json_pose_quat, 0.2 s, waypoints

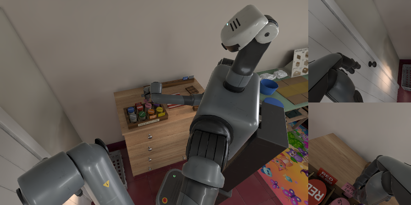R 517 -256 106, 4 -3 -100, 75 -66 5, 0, tips 17 38 123, 24 53 125, 6 53 124, -13 42 57. L 397 457 457, 0 0 -100, -100 0 0, 96, tips 17 13 122, 29 -106 123, 6 -107 125, -18 -107 121. Base. Camera 116 473 920, 30 -63 -72, -89 -45 2
{"right": {"position": [0.517, -0.256, 0.106], "rotation": [0.024, 0.911, 0.412, 0.013], "gripper": 0.000, "thumb": [0.017, 0.038, 0.123], "index": [0.024, 0.053, 0.125], "middle": [0.006, 0.053, 0.124], "ring": [-0.013, 0.042, 0.057]}, "left": {"position": [0.397, 0.457, 0.457], "rotation": [0.000, 0.707, -0.707, 0.000], "gripper": 0.096, "thumb": [0.017, 0.013, 0.122], "index": [0.029, -0.106, 0.123], "middle": [0.006, -0.107, 0.125], "ring": [-0.018, -0.107, 0.121]}, "base": [0.000, 0.000, 0.000]}

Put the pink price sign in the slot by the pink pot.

{"right": {"position": [0.518, -0.256, 0.098], "rotation": [0.026, 0.921, 0.388, 0.015], "thumb": [0.019, 0.054, 0.118], "index": [0.023, 0.042, 0.121], "middle": [0.006, 0.047, 0.121], "ring": [-0.013, 0.041, 0.058]}, "left": {"position": [0.398, 0.457, 0.457]}, "base": [0.000, 0.000, 0.001]}
